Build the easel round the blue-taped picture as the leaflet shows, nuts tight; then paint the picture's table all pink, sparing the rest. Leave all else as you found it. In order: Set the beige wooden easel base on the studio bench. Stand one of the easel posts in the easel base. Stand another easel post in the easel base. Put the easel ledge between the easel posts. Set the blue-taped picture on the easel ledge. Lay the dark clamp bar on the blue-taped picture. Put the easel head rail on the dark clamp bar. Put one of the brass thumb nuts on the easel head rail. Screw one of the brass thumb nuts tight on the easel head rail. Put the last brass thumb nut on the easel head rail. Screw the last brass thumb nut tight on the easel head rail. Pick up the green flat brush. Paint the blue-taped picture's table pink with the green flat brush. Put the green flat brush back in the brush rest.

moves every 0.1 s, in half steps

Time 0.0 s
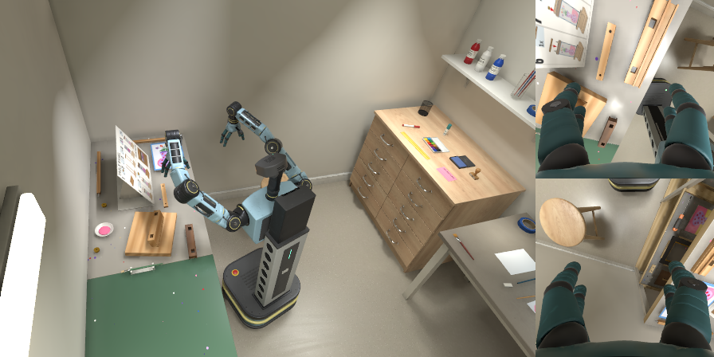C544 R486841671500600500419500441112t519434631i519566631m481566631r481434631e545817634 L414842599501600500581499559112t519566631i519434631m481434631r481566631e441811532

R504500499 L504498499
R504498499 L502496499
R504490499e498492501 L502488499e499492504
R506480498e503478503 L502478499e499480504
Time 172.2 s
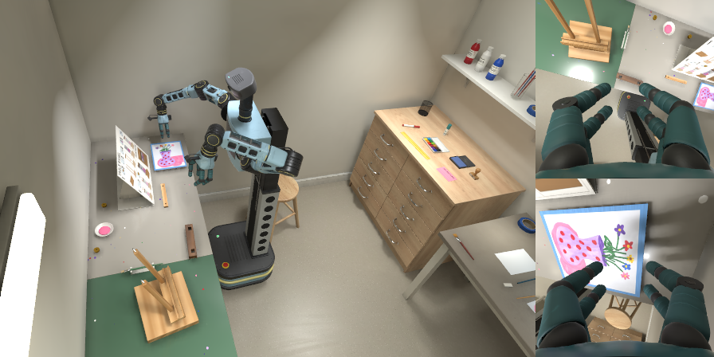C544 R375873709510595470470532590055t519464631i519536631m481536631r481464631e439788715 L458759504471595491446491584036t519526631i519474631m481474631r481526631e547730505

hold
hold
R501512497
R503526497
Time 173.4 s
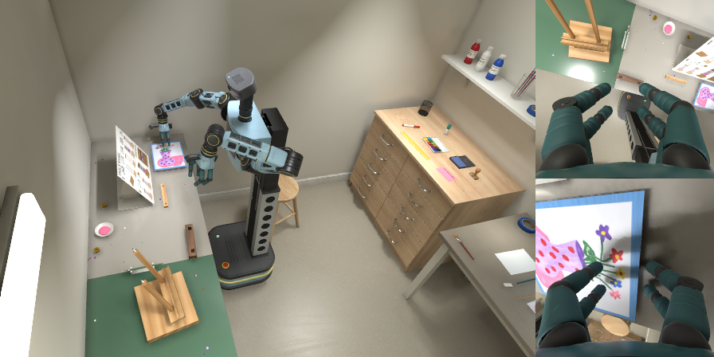C544 R376890708510595470470531590055t519464631i519536631m481536631r481464631e433798706 L458759504471595491446491584036t519526631i519474631m481474631r481526631e547730505

R514500464491500497500
R517496461486500496500
R515494462484500495500
R515492462481500494500
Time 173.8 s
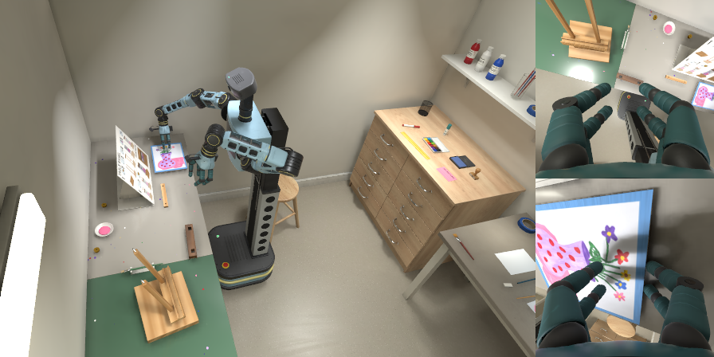C544 R378889701512592464471538588055t519464631i519536631m481536631r481464631e435798707 L458759504471595491446491584036t519526631i519474631m481474631r481526631e547730505

R515494462481500494500
R517494461481500494500
R514494460481500494500
R514494460479500494500
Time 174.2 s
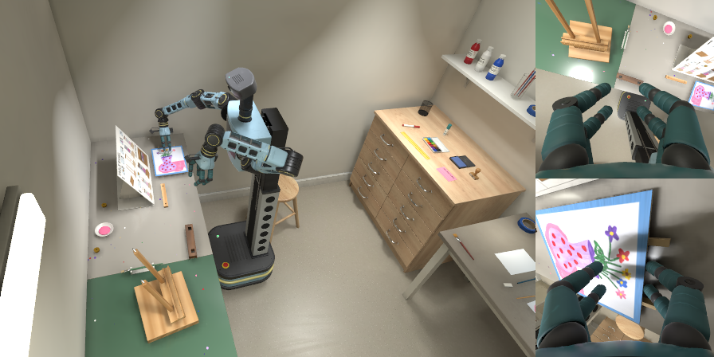C544 R380889694516587453473549583056t519464631i519536631m481536631r481464631e435799707 L458759504471595491446491584036t519526631i519474631m481474631r481526631e547730505

R514494460479500494500
R515494463479500494500
R513494470484500495500
R510496478485500494500
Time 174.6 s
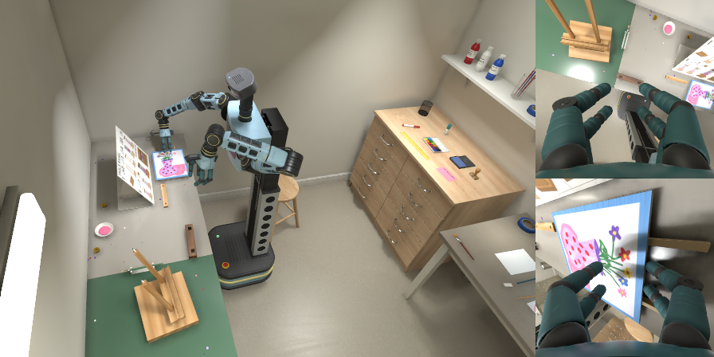C544 R382888687519580443475560576056t519464631i519536631m481536631r481464631e435801705 L458759504471595491446491584036t519526631i519474631m481474631r481526631e547730505

R508498485488500495500
R506498487488500495500
R506498487489500497500
R506496487491500497500
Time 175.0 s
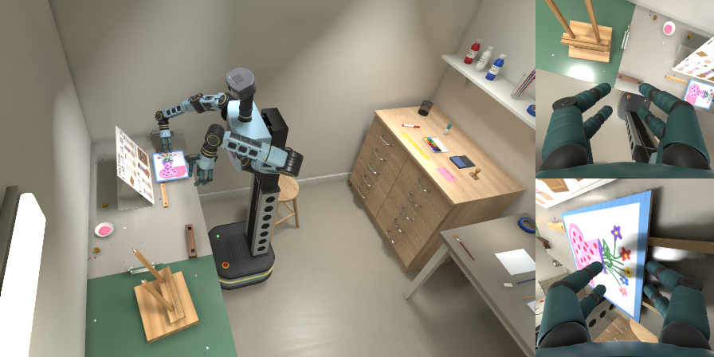C544 R383887685521575437477566571056t519464631i519536631m481536631r481464631e434804702 L458759504471595491446491584036t519526631i519474631m481474631r481526631e547730505

hold
hold
R501498502
R500500506
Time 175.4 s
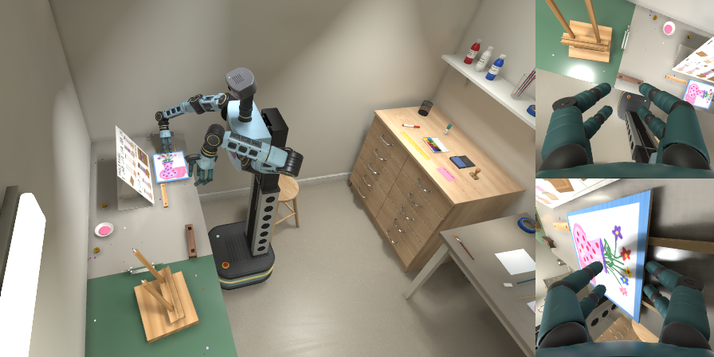C544 R384887684521573436477568570055t519464631i519536631m481536631r481464631e433804701 L458759504471595491446491584036t519526631i519474631m481474631r481526631e547730505

hold
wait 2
R502498499
hold
hold
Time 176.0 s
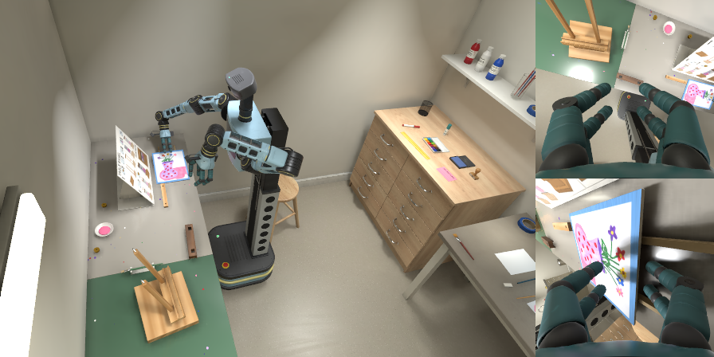C544 R383887685521573436477568570055t519464631i519536631m481536631r481464631e433805700 L458759504471595491446491584036t519526631i519474631m481474631r481526631e547730505

R504498494498500501500
R508498487
R511498482
R511496482
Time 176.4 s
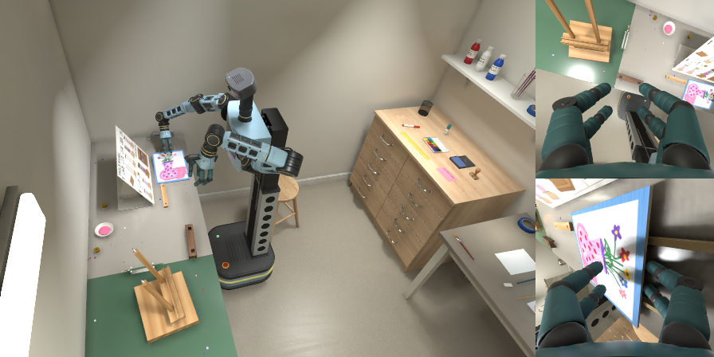C544 R384887682521573435477568569055t519464631i519536631m481536631r481464631e434804702 L458759504471595491446491584036t519526631i519474631m481474631r481526631e547730505

R508486485
R505474490e509474527
R506458492
R508448491500500500500
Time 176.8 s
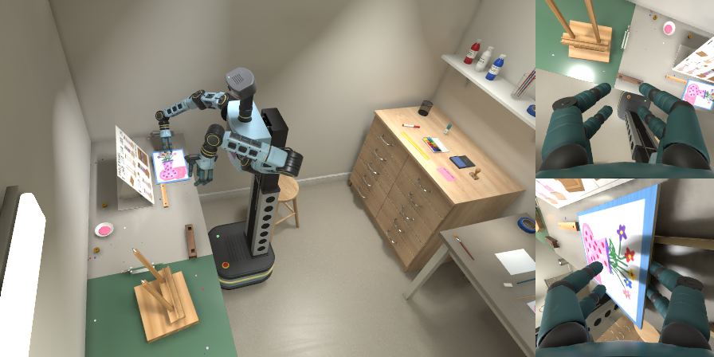C544 R385882680521573435477568570056t519464631i519536631m481536631r481464631e436800707 L458759504471595491446491584036t519526631i519474631m481474631r481526631e547730505

R508442487
R510442484503498501500
R509442482
R508444480i500500499
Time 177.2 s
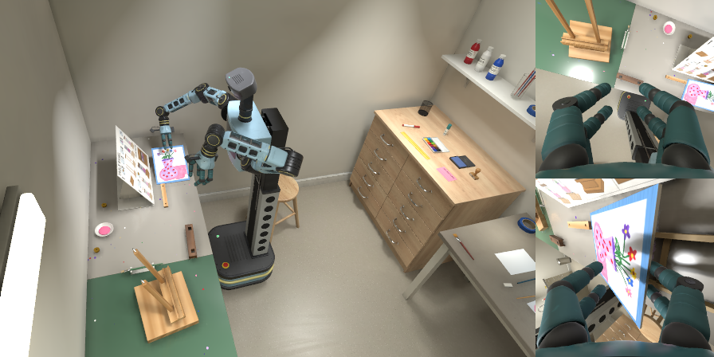C544 R386872678521575437476567571056t519464631i519536631m481536631r481464631e440793714 L458759504471595491446491584036t519526631i519474631m481474631r481526631e547730505

R508446479
R509446476i500499499
R509446476
R511446475i500499500
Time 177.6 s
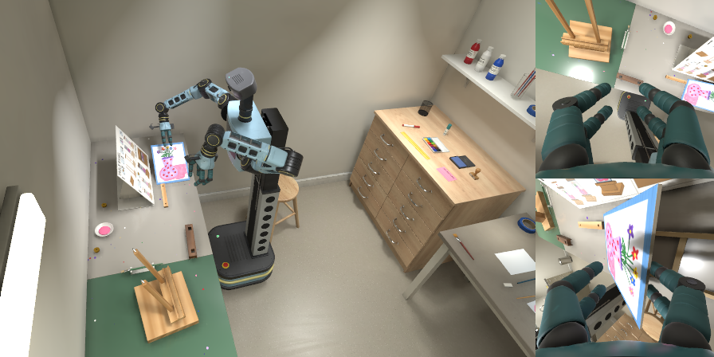C544 R388863674521575437476567571056t519464631i519536631m481536631r481464631e443787718 L458759504471595491446491584036t519526631i519474631m481474631r481526631e547730505

R512448473500500500500
R513450468
R512452467503500501500
R514454466503500501500
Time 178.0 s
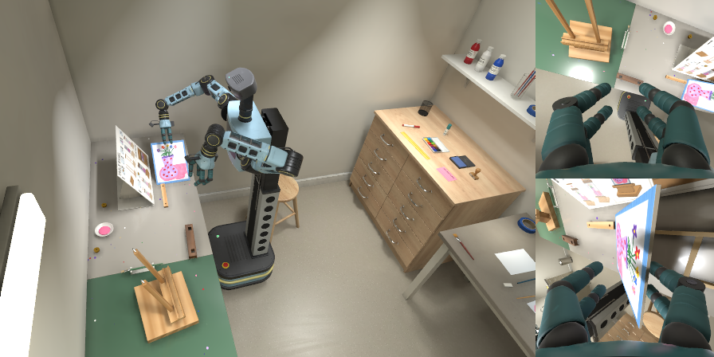C544 R389854668521575438476566571056t519464631i519536631m481536631r481464631e445782720 L458759504471595491446491584036t519526631i519474631m481474631r481526631e547730505

R515456463504500501500i500499501
R515456462505500503500
R516458459509500503500
R515460457511500503500i500498500
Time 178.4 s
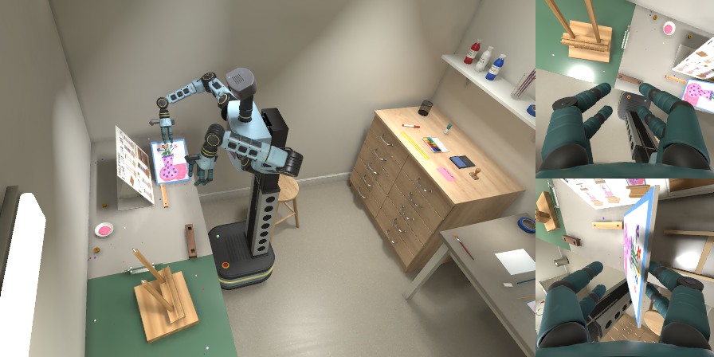C544 R392847661519579441475562575056t519464631i519536631m481536631r481464631e448779722 L458759504471595491446491584036t519526631i519474631m481474631r481526631e547730505

R517464455512500505500
R517466455514500504500
R518468452515500506500
R520472451519500506500
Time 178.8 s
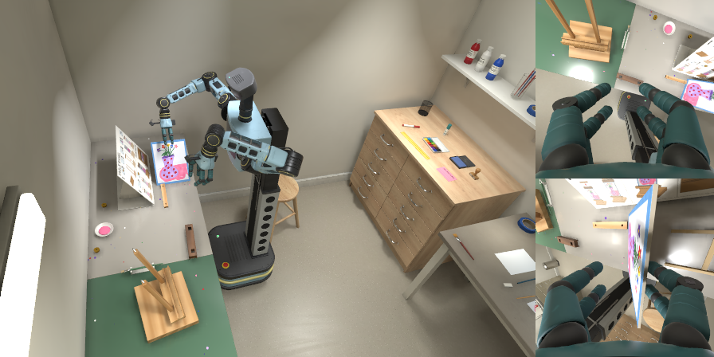C544 R394841653517584449473554580055t519464631i519535631m481536631r481464631e448777722 L458759504471595491446491584036t519526631i519474631m481474631r481526631e547730505

R521474447521500506500
R521478447523500507500i500499500
R520486445521500508500
R519494448521500508500
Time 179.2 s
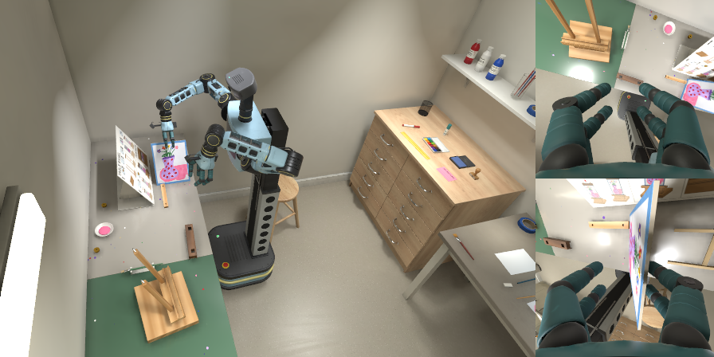C544 R398838644513591462471541587055t519464631i519535631m481536631r481464631e444779720 L458759504471595491446491584036t519526631i519474631m481474631r481526631e547730505

R516502459515500506500
R512508471509500503500
R508508485i500500499
Ri500501500
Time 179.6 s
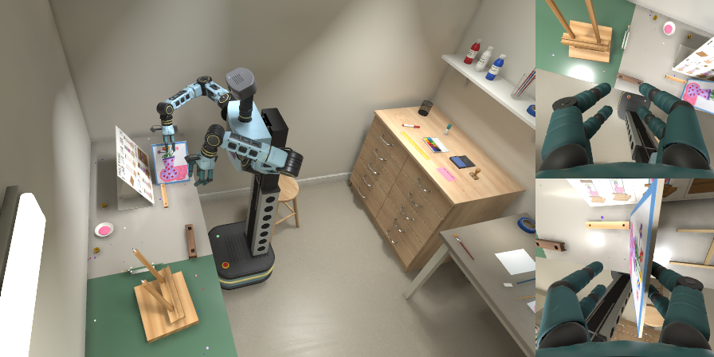C544 R399840639511594467471535589055t519464631i519535631m481536631r481464631e440782717 L458759504471595491446491584036t519526631i519474631m481474631r481526631e547730505

hold
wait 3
R502498499501500502500t500505500i500495500m500495500r500505500
hold
Rt500505500i500495500m500495500r500505500
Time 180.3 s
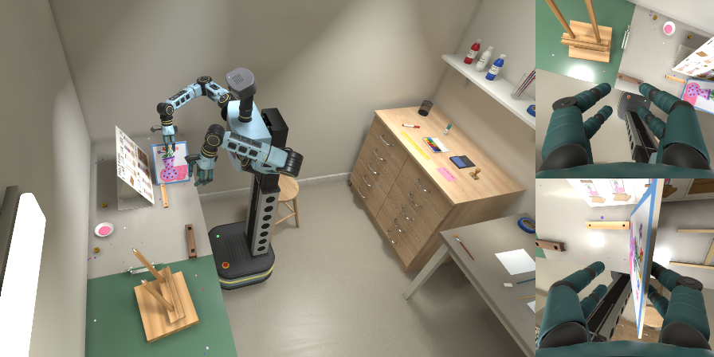C544 R399840639510594467470534589050t519467631i519534631m481533631r481467631e440782717 L458759504471595491446491584036t519526631i519474631m481474631r481526631e547730505

Rt500505500i500495500m500495500r500505500
Rt500505500i500495500m500494500r500505500
Rt500505500i500495500r500505500
Rt500505500i500494500m500494500r500506500
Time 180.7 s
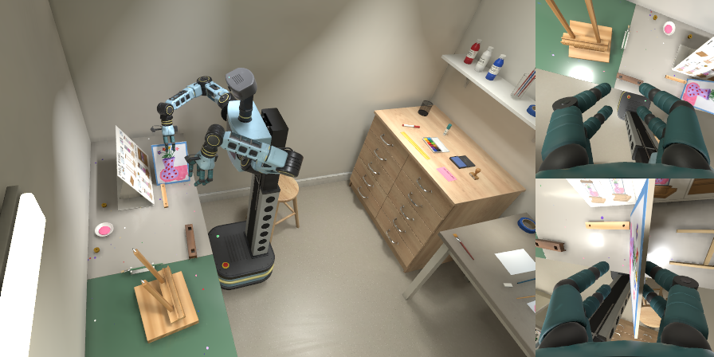C544 R399840639510594467470534589039t519473631i519529631m481528632r481472631e440782717 L458759504471595491446491584036t519526631i519474631m481474631r481526631e547730505

Rt500505500i500494500m500494500r500506500
Rt500505500i500494500m500494500r500506500
Rt500505500i500494500m500494500r500506500
Rt500505500i500494500m500494500r500506500
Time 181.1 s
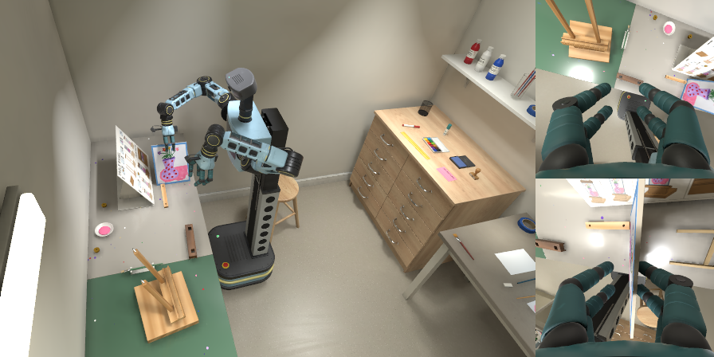C544 R399840639510594467470534589027t519479631i519522631m481522632r481479631e440782717 L458759504471595491446491584036t519526631i519474631m481474631r481526631e547730505

Rt500505500i500494500m500494500r500506500
Rt500505500i500494500m500494500r500506500
Rt500505500i500494500m500494500r500506500
Rt500505500i500494500m500493500r500506500
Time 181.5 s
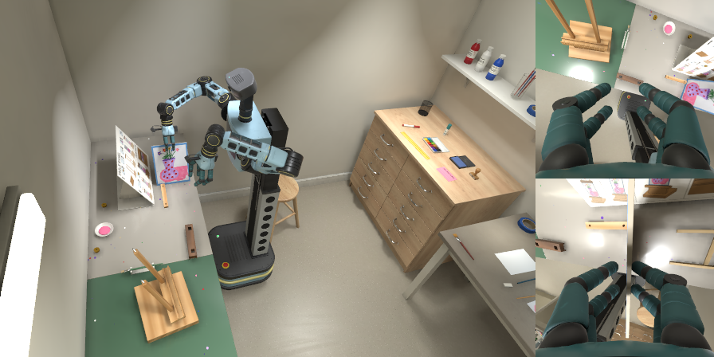C544 R399840639510594467470534589015t519485631i519516632m481515632r481485631e440782717 L458759504471595491446491584036t519526631i519474631m481474631r481526631e547730505

Rt500505500i500494500m500493500r500506500
Rt500505500i500494500m500493500r500506500
Rt500505500i500494500m500493499r500506500
Rt500505500i500494500m500498499r500503500
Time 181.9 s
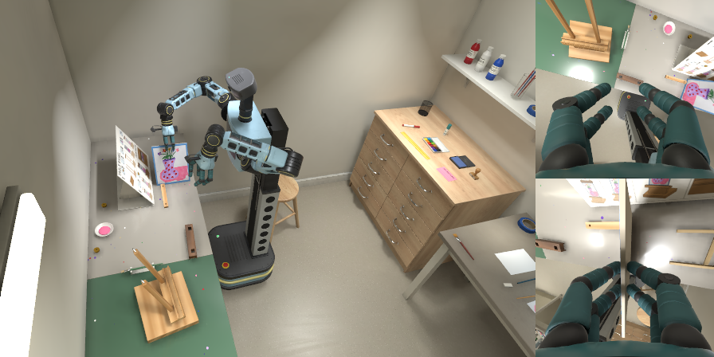C544 R399840639510594467470534589003t519491631i519510632m481509632r481491632e440782717 L458759504471595491446491584036t519526631i519474631m481474631r481526631e547730505

Rt500501499i500497498m500496498r500503498
Rt500511494i500482490m500480490r500519490
Rt500520487i500468478m500466478r500533478
Rt500527482i500461468m500459467r500540468
Rt500525483i500462469m500461468
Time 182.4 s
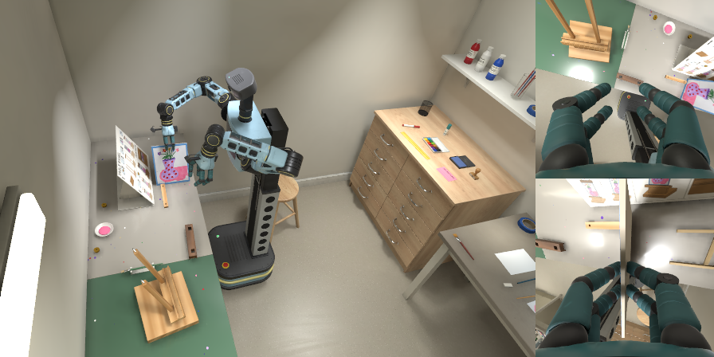C544 R399840639510594467470534589000t519493630i519508631m481507631r481493631e440782717 L458759504471595491446491584036t519526631i519474631m481474631r481526631e547730505

Rt500525484i500462470
Rm500461469
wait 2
R503474501
R503450501
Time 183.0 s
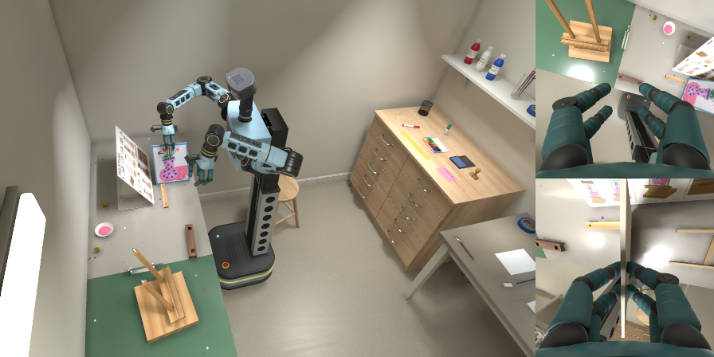C544 R399837639510594467470534589000t519493630i519507631m481507631r481493631e440782717 L458759504471595491446491584036t519526631i519474631m481474631r481526631e547730505

R503432501
R502434499
R502452499
hold
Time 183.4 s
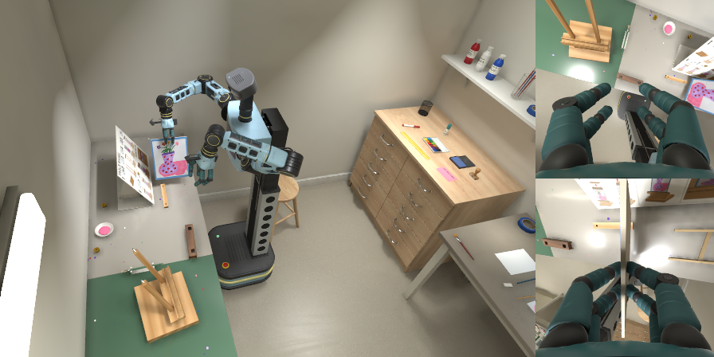C544 R399827639510594467470534589000t519493630i519507631m481507631r481493631e440780718 L458759504471595491446491584036t519526631i519474631m481474631r481526631e547730505

hold
hold
R503498501e501492502
R503490501e498484501 L504490501e500492500
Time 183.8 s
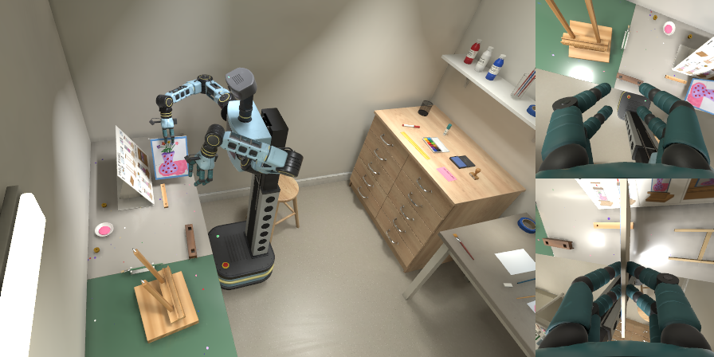C544 R399827639510594467470534589000t519493630i519507631m481507631r481493631e440780718 L458759504471595491446491584036t519526631i519474631m481474631r481526631e547730505

R503474501e497472499 L504476501e500476500
R503456501e497460499 L504458501e498460501
R503442501e497452499 L503444501e496448501
R503438501e497448499 L503438501e496446501
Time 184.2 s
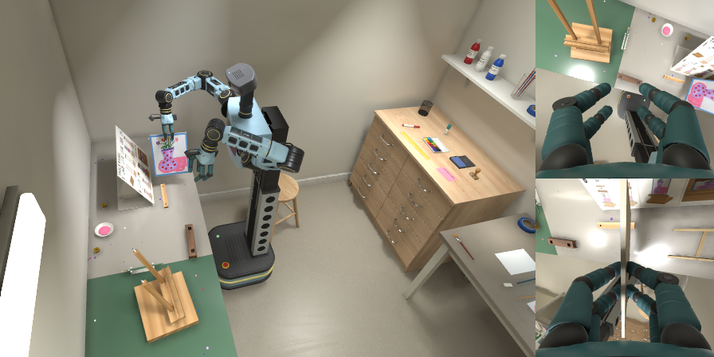C544 R399819639510594467470534589000t519493630i519507631m481507631r481493631e440773718 L458751504471595491446491584036t519526631i519474631m481474631r481526631e547724505

R503444501e497450499 L502444499e496448501
R502450499e497452499 L502452499e498452501
R502454499e497456499 L502456499e499454498
R502452499e497454499 L503454501e499452498
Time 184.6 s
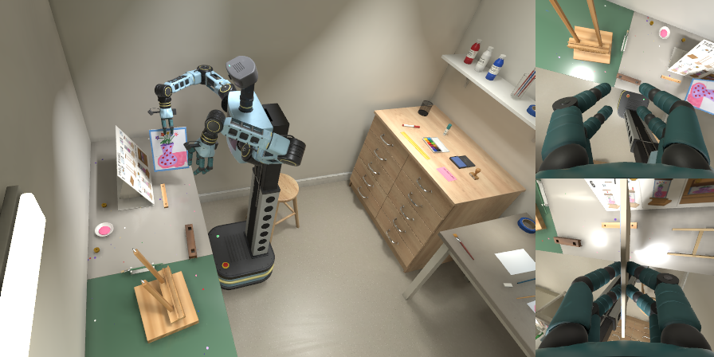C544 R399810639510594467470534589000t519493630i519507631m481507631r481493631e440764718 L458742504471595491446491584036t519526631i519474631m481474631r481526631e547715506

R503450501e499452498 L504452501e499450498
R503456501e500450500 L504456501e502450499
R503470501e500460500 L504470501e501462497
hold
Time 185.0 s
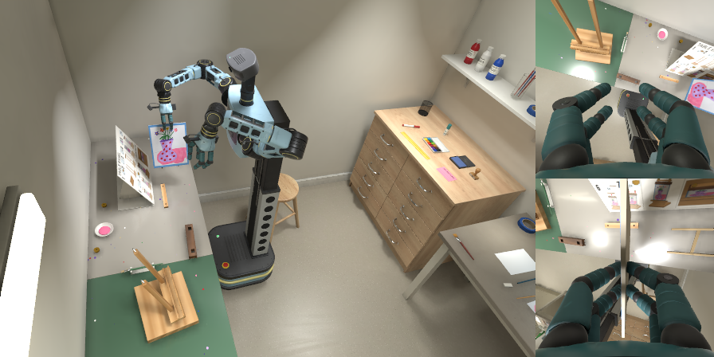C544 R399804639510594467470534589000t519493630i519507631m481507631r481493631e440756718 L458736504471595491446491584036t519526631i519474631m481474631r481526631e547707505

hold
hold
hold
hold
hold
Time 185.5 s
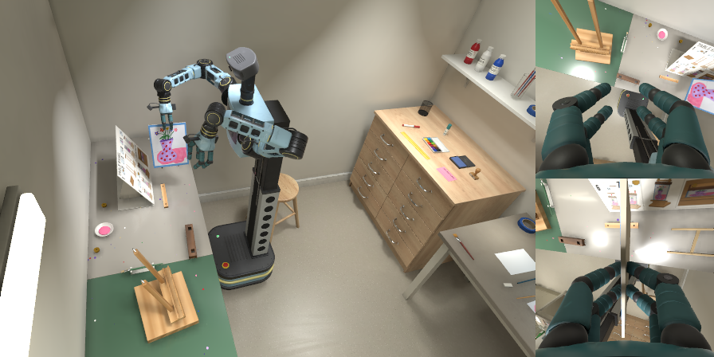C544 R399804639510594467470534589000t519493630i519507631m481507631r481493631e440755718 L458736504471595491446491584036t519526631i519474631m481474631r481526631e547706505

Rt500524485r500539467 B500502504
B499510515
B498520532
B497529547
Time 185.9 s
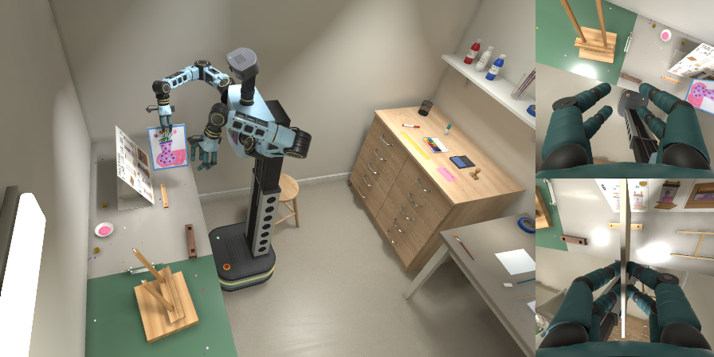C544 R399804632512594467466535587000t519493630i519507631m481507631r481493631e437755710 L464735500471595489442492581036t519526631i519474631m481474631r481526631e554706503

B496536559
B495541566
B495543568
B495541566
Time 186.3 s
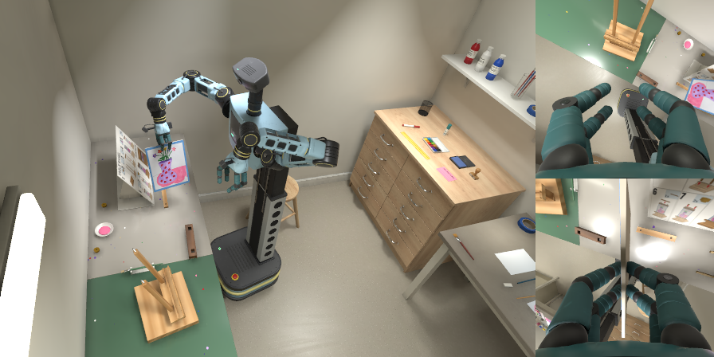C544 R405803592518594471450534580000t519493630i519507631m481507631r481493631e427755679 L494736475473595485428491569036t519526631i519474631m481474631r481526631e581706497

B496536559
B497529548
B498521533
B499511517
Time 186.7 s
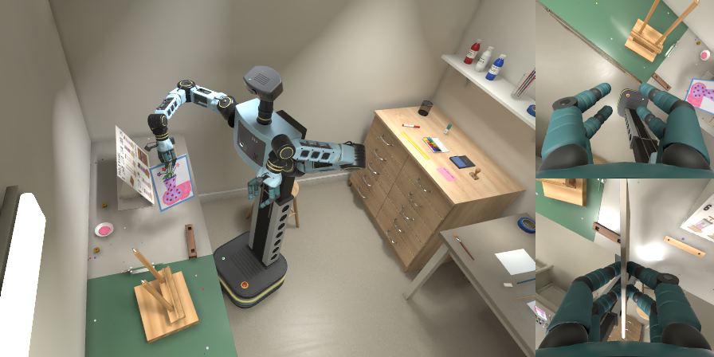C544 R415803565521594474439534572000t519493630i519507631m481507631r481493631e424755654 L520736462476595481419491558036t519526631i519474631m481474631r481526631e602706497

B502506510
R496500508 B506509519
B511519535
B515528550
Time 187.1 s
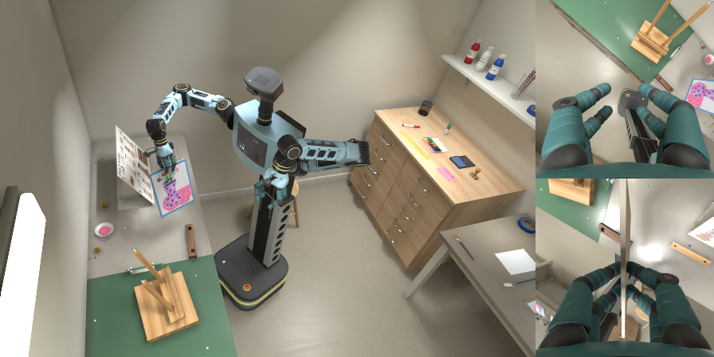C544 R416804555524594474435535567000t519493630i519507631m481507631r481493631e420755642 L527735460478595478415492553036t519526631i519474631m481474631r481526631e608706496

B518535560
B519538567
B520539568
B519537565
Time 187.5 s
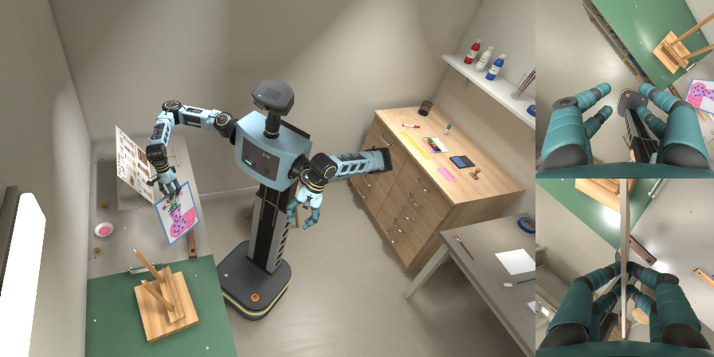C544 R430803513528594480423534554000t519493630i519507631m481507631r481493631e415755602 L557736440481595476407491535036t519526631i519474631m481474631r481526631e628706495

B516532557
B512525545
B509516529
B505507513
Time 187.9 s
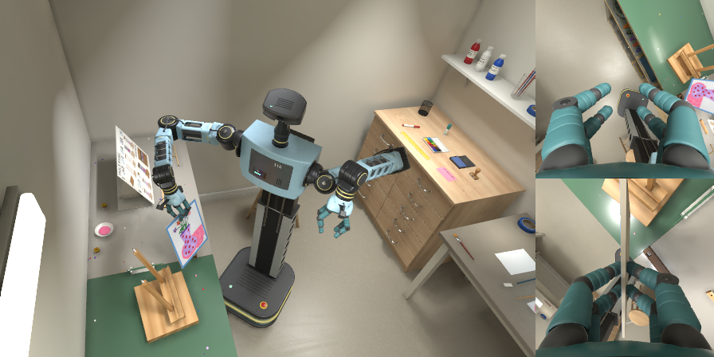C544 R443803489530594484416534543000t519493630i519507631m481507631r481493631e417755574 L580736433485595473403491522036t519526631i519474631m481474631r481526631e642706498

B505503511
B512505523
B522509540
B530512553
